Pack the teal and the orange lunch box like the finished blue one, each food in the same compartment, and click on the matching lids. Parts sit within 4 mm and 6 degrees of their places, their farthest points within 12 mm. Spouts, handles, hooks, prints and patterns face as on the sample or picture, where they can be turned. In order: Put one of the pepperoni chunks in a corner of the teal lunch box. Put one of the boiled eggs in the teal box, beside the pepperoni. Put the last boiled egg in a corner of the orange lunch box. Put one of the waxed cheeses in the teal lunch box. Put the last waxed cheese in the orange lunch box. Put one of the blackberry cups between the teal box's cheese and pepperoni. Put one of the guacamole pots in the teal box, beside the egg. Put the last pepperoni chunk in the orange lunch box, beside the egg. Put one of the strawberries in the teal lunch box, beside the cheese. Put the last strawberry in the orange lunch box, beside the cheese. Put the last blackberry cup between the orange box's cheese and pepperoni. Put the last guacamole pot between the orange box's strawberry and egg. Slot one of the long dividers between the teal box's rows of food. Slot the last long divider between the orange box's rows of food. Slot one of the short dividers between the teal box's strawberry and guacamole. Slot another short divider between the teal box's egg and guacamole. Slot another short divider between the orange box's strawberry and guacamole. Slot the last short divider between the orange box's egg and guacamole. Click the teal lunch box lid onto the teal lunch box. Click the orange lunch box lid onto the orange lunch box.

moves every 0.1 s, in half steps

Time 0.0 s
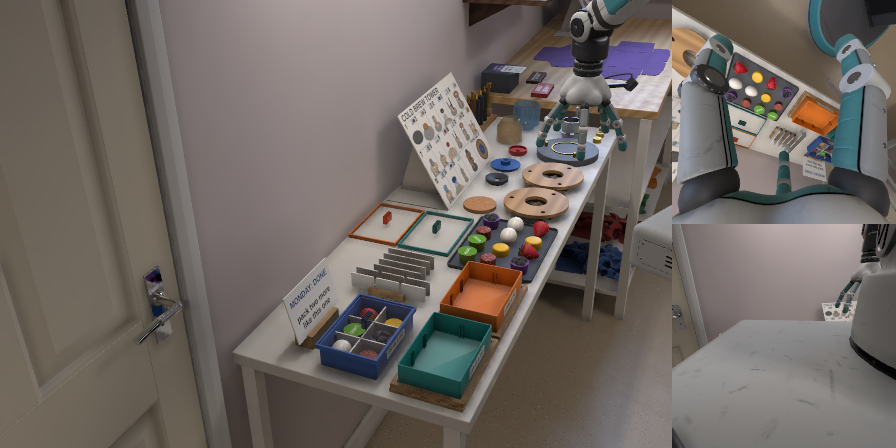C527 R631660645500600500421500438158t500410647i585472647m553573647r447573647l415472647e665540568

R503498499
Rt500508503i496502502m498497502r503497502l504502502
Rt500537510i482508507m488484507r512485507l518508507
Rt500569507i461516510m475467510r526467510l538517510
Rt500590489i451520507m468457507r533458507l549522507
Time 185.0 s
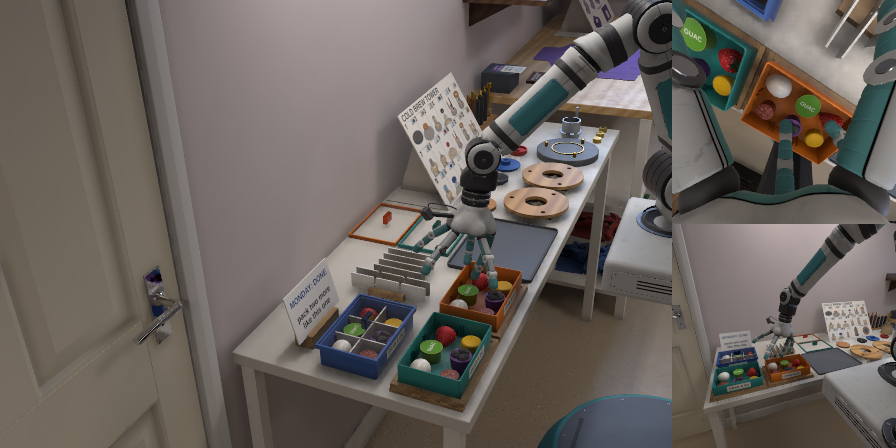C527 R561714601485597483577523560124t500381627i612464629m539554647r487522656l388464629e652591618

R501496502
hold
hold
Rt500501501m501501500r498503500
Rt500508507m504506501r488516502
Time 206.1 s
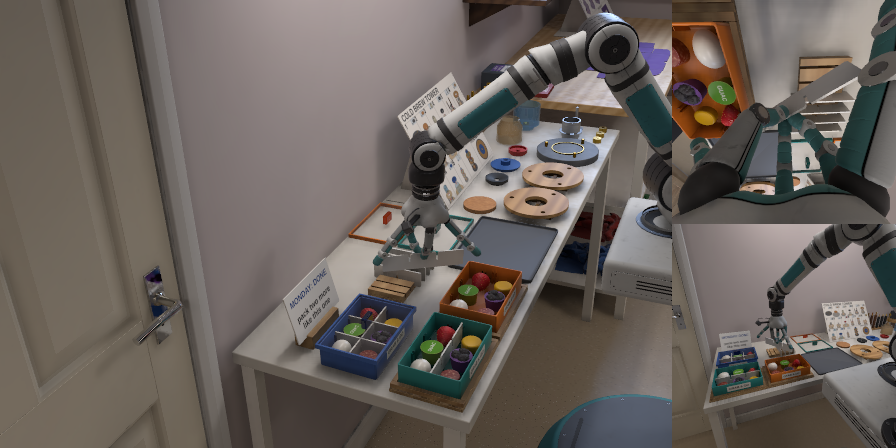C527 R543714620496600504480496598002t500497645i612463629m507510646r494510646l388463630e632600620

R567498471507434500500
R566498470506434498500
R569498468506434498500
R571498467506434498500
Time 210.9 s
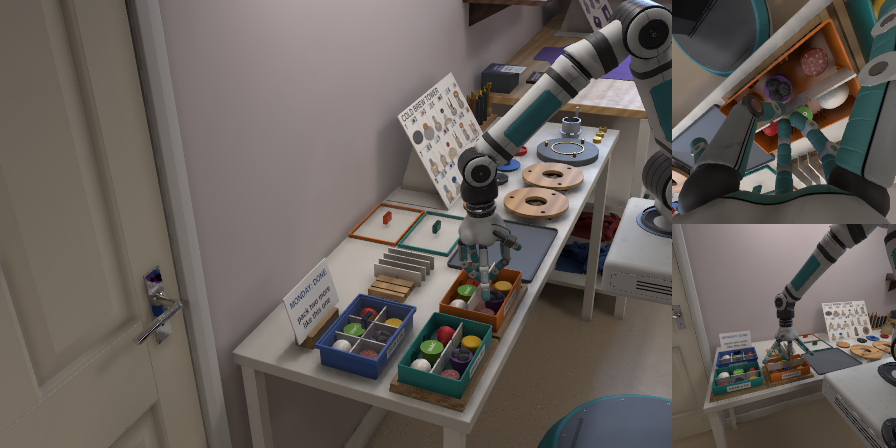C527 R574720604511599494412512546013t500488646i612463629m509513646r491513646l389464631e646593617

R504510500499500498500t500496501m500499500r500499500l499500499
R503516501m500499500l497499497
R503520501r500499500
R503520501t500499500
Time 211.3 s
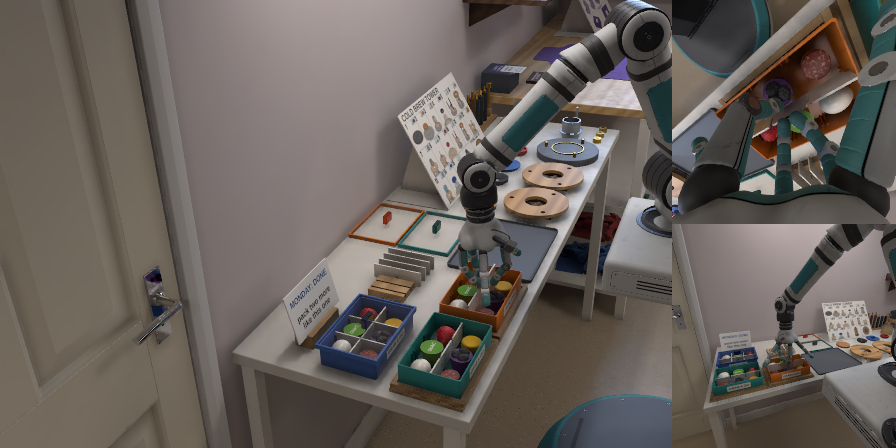C527 R574723604511599494412512547013t500486646i612463629m509512646r492512646l389464631e644593616

R503522501m500500501r500500501
R504522500
R504520500
R504514502
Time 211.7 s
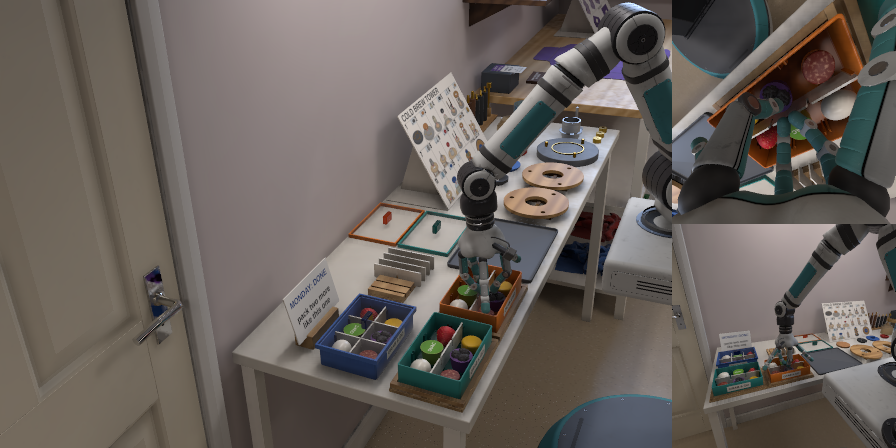C527 R574727604511599494412512547011t500485646i612463629m508511646r492510646l389464631e641595616

R504504502m501501501r499502501
R506496501r499503502
R504484500m502503502
R503466501m501502501
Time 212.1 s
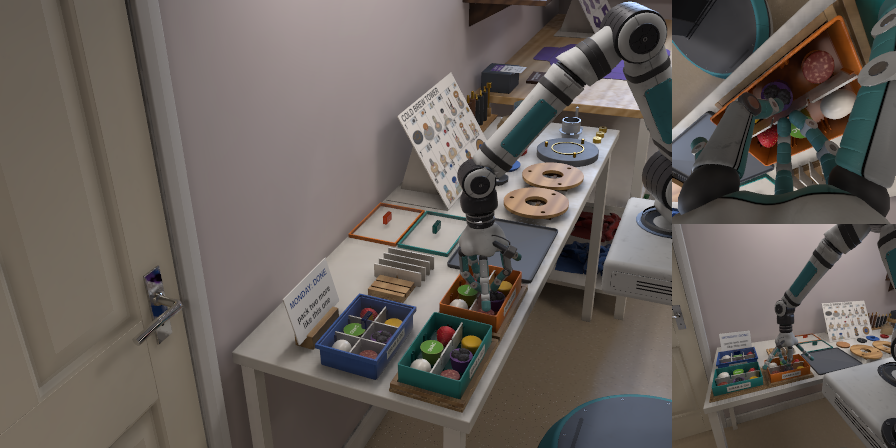C527 R574725604511599494412512547014t500485646i612463629m509512647r491512647l389464631e642594616

R501452502m500501500r500500499
R503450501m500500499r500500499
R503456501
R501470502
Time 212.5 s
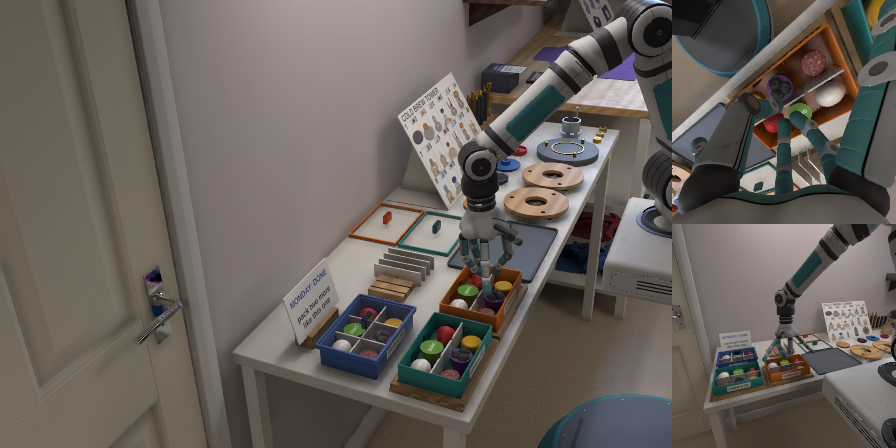C527 R575715604511599494412512547014t500485646i612463629m509512646r491512646l389464631e648592617

R501484502
R501492502
hold
R503498501
R503498501
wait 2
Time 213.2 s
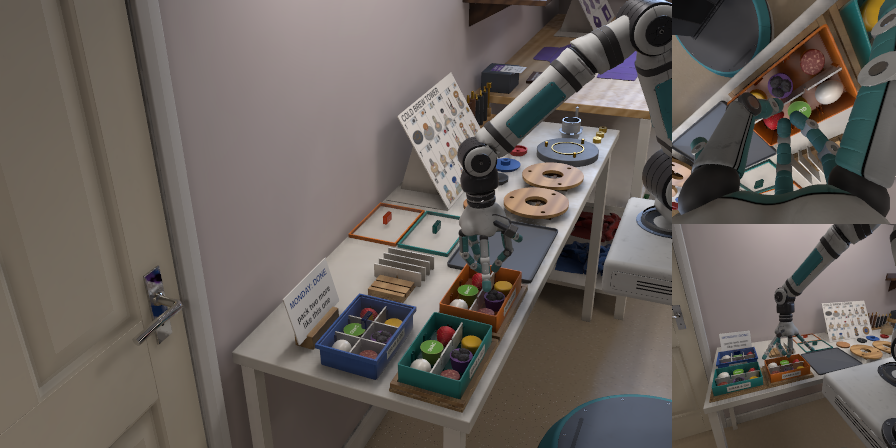C527 R574714604511599494412513547014t500485646i612463629m509513646r491512646l389464631e650591617

R488500510500502500500
R471500521502508499500
R455502533504528500500
R441504542507550500500
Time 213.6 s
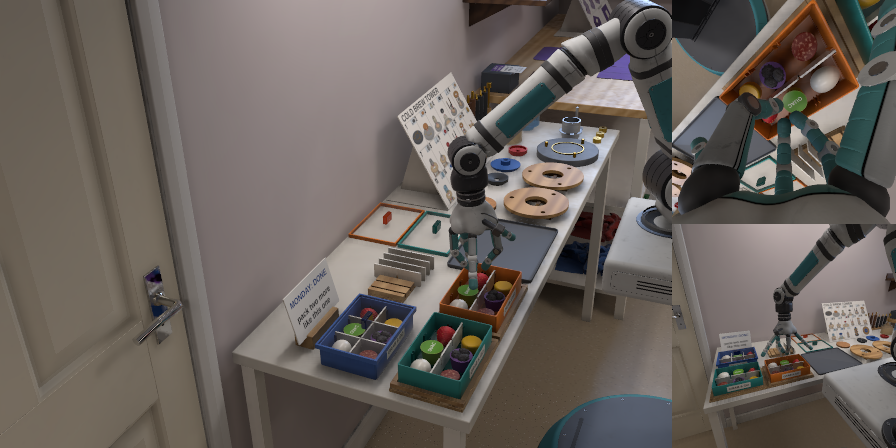C527 R568714608511599494418512555014t500485646i612463629m509512646r491512646l389464631e645593618

R436504545508562502500
R437504543509566504500
R440502540509568504500
R443502541508568505500
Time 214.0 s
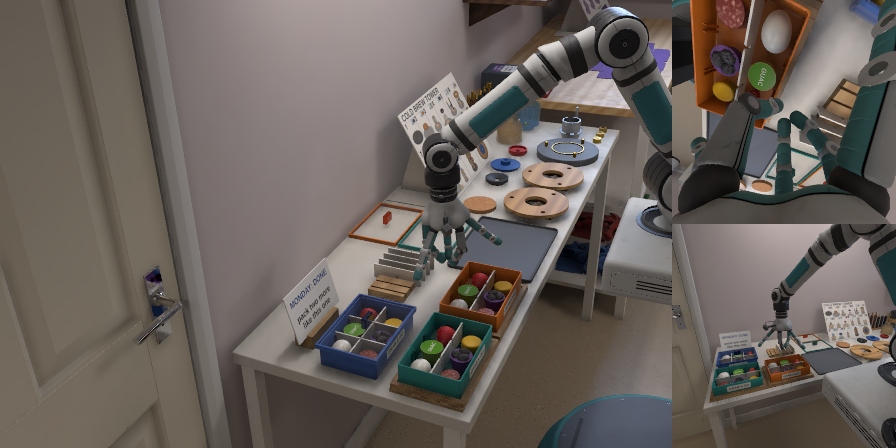C527 R554715618508600496455507589014t500485646i612463629m509513646r491512646l389464631e635598620

R443502541508568505500
R443502541507570503500
R441504542505570504500
R440506543506568506500
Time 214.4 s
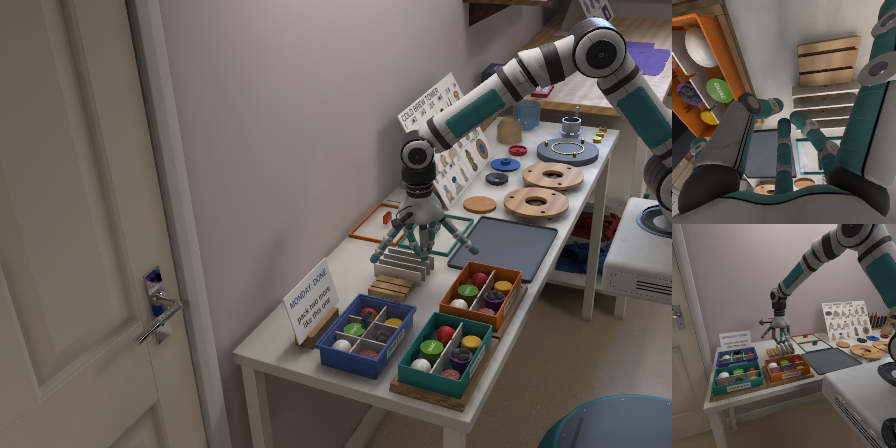C527 R540717627504600498506502600014t500485646i612463629m509513646r491512646l389464631e626603623

R440512543506564506500
R444522538503558505500
R462528526502536503500
R484526512501514502500
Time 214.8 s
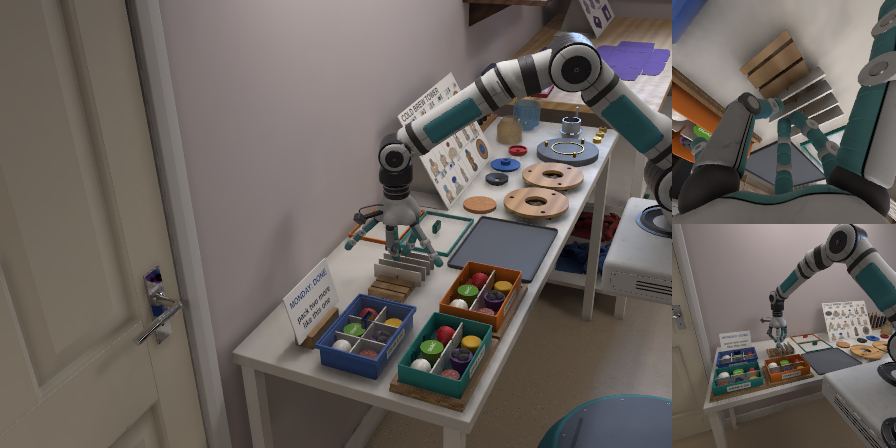C527 R528722635501600500545499589014t500485646i612463629m509513646r491512646l389464631e617611626

R498516504
R503506501
hold
hold
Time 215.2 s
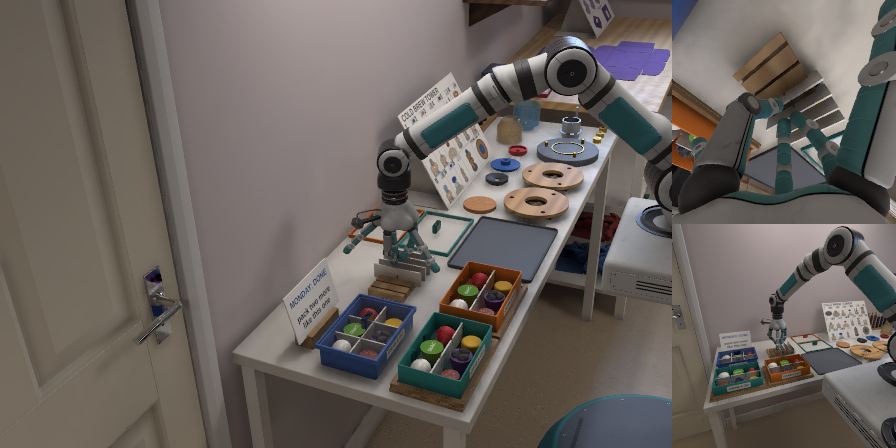C527 R527724635501600500547500588014t500485646i612463629m509513646r491512646l389464631e616612626

hold
R503510501499500503500
R503520501
R504526502
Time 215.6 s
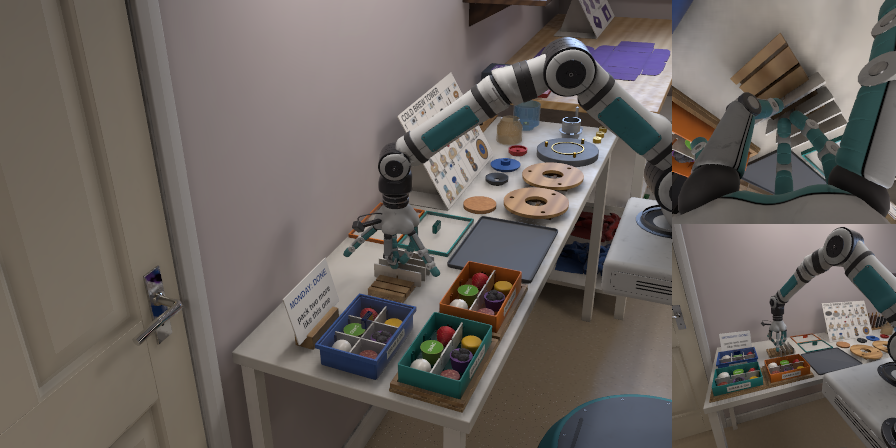C527 R527727635500600500547500588014t500485646i612463629m509513646r491512646l389464631e615613627

R502526503501498502500
R503522501
R502516499
hold
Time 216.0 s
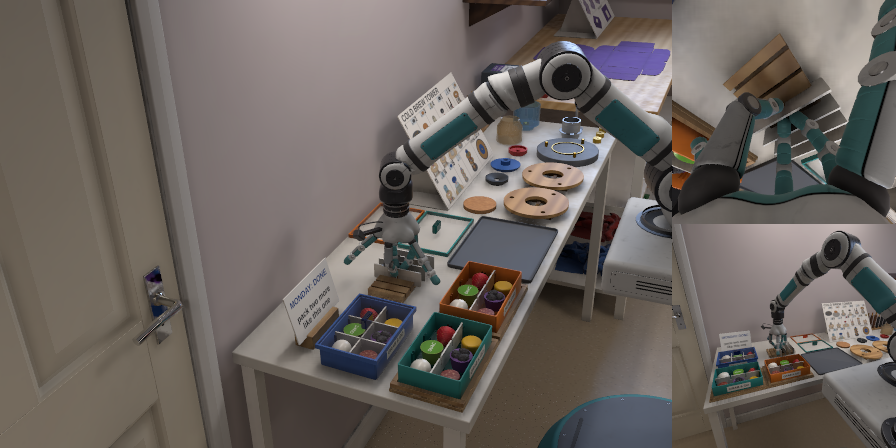C527 R527732636499600500546500589014t500485646i612463629m509513646r491512646l389464631e614614627

hold
hold
R503498501
Rt500510499m497495500r503495500
Rt500513495m494492496r506492495
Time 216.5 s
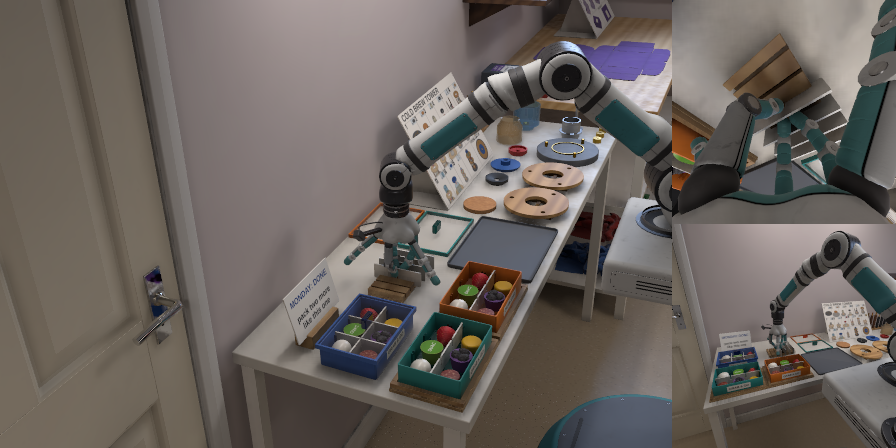C527 R527732636499600500546500589012t500487646i612463629m509512646r492512647l389464631e613614627

Rt500515494m494492496r506491495
Rt500513493m493491493r507490493
Rt500516491m492491493r507490493
Rt500515490
